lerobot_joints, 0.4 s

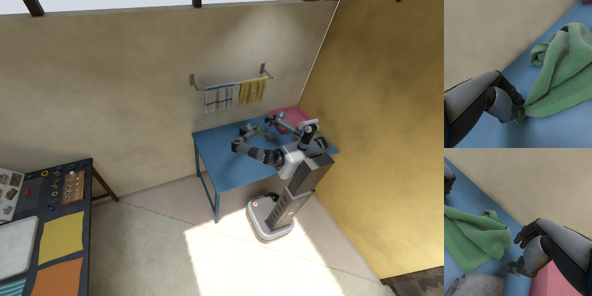R joints 34 37 -32 99 27 -73 36, 663 -165 121, 5 1 -100, 99 13 5, 41, tips 17 18 124, 26 76 125, 6 76 125, -15 76 121. L joints 61 44 -79 87 37 -52 70, 681 99 36, 1 -1 -100, -100 8 -1, 0, tips 16 -35 123, 24 -51 125, 6 -51 125, -13 -47 121. Torso joints 648. Base. Camera -576 883 1469, 60 -26 -75, -35 -94 5
{"right_j1.pos": 34.4, "right_j2.pos": 36.5, "right_j3.pos": -32.4, "right_j4.pos": 99.2, "right_j5.pos": 27.5, "right_j6.pos": -72.8, "right_j7.pos": 36.2, "right_grip.pos": 43, "right_thumb_x.pos": 16.5, "right_thumb_y.pos": 17.9, "right_thumb_z.pos": 123.6, "right_index_x.pos": 26.2, "right_index_y.pos": 76.1, "right_index_z.pos": 124.6, "right_middle_x.pos": 5.6, "right_middle_y.pos": 75.6, "right_middle_z.pos": 125.1, "right_ring_x.pos": -15.2, "right_ring_y.pos": 76.1, "right_ring_z.pos": 121.0, "left_j1.pos": 61.1, "left_j2.pos": 44.2, "left_j3.pos": -79.1, "left_j4.pos": 86.6, "left_j5.pos": 37.2, "left_j6.pos": -52.0, "left_j7.pos": 70.3, "left_grip.pos": 0, "left_thumb_x.pos": 15.6, "left_thumb_y.pos": -34.8, "left_thumb_z.pos": 123.5, "left_index_x.pos": 23.8, "left_index_y.pos": -51.4, "left_index_z.pos": 125.2, "left_middle_x.pos": 5.6, "left_middle_y.pos": -50.6, "left_middle_z.pos": 125.2, "left_ring_x.pos": -12.6, "left_ring_y.pos": -47.3, "left_ring_z.pos": 121.1, "t1.pos": 648.4, "forward.pos": 0.0, "left.pos": 0.0, "turn_left.pos": 0.0}

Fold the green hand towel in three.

{"right_j1.pos": 35.5, "right_j2.pos": 32.7, "right_j3.pos": -35.5, "right_j4.pos": 99.7, "right_j5.pos": 22.6, "right_j6.pos": -75.6, "right_j7.pos": 41.3, "right_grip.pos": 44, "right_thumb_x.pos": 16.6, "right_thumb_y.pos": 17.7, "right_thumb_z.pos": 123.6, "right_index_x.pos": 25.8, "right_index_y.pos": 76.3, "right_index_z.pos": 125.3, "right_middle_x.pos": 5.6, "right_middle_y.pos": 75.7, "right_middle_z.pos": 125.0, "right_ring_x.pos": -14.8, "right_ring_y.pos": 76.2, "right_ring_z.pos": 121.0, "left_j1.pos": 59.8, "left_j2.pos": 51.2, "left_j3.pos": -79.1, "left_j4.pos": 89.3, "left_j5.pos": 40.4, "left_j6.pos": -47.7, "left_j7.pos": 65.7, "left_grip.pos": 0, "left_thumb_x.pos": 22.7, "left_thumb_y.pos": -76.1, "left_thumb_z.pos": 101.5, "left_index_x.pos": 21.8, "left_index_y.pos": -24.0, "left_index_z.pos": 111.1, "left_middle_x.pos": 5.6, "left_middle_y.pos": -36.6, "left_middle_z.pos": 117.1, "left_ring_x.pos": -12.7, "left_ring_y.pos": -47.2, "left_ring_z.pos": 121.1, "t1.pos": 648.2, "forward.pos": 0.0, "left.pos": 0.0, "turn_left.pos": 0.0}
